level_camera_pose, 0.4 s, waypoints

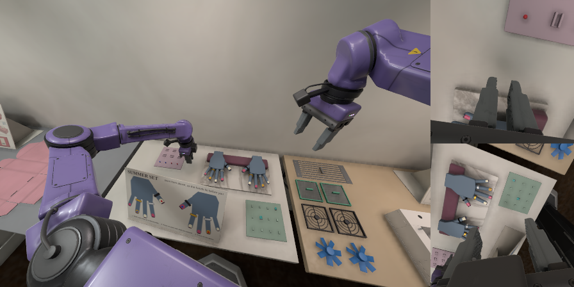R 266 284 293, 0 100 -1, 37 0 -93, 60. L -134 607 459, 1 100 0, 14 0 99, 17. Base. Camera 707, 0 73 69, 100 0 0
R566571323500600499537500407060 L466652365501600500514500599017 B500500500

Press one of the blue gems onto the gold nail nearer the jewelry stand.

R567571323 L436655373500600500525500597017
